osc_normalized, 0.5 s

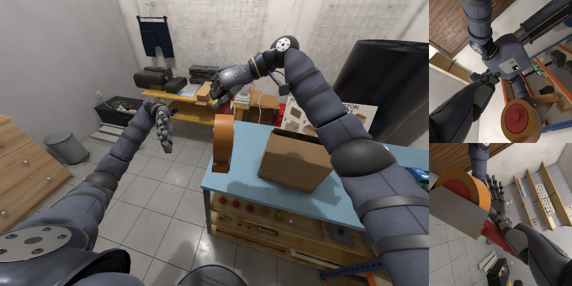R 570 145 1167, 24 46 -85, -60 76 24, 0, tips 65 95 79, 22 47 83, 5 45 78, -12 43 72, -29 46 68. L 421 185 1142, 4 -100 2, 98 3 -20, 29, tips 55 -104 74, 27 -144 97, 5 -153 102, -18 -145 98, -39 -121 88. Base. Head 17 43. Camera 128 26 1397, 70 22 -68, 30 -96 0

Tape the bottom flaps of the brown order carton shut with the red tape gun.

[0.007, -0.001, 0.001, -0.004, -0.026, -0.014, 1.00, 0.000, 0.000, 0.000, 0.000, -0.006, -0.004, 0.000, 0.000, 0.000, 0.000, 0.000, 0.000, 0.000, 0.000, 0.000, -0.006, -0.005, 0.003, 0.000, 0.000, 0.000, 0.39, 0.000, 0.000, 0.000, 0.000, 0.000, 0.000, 0.000, 0.000, 0.000, 0.000, 0.000, 0.000, 0.000, 0.000, 0.000, 0.000, 0.000, 0.000, 0.000, 0.000]
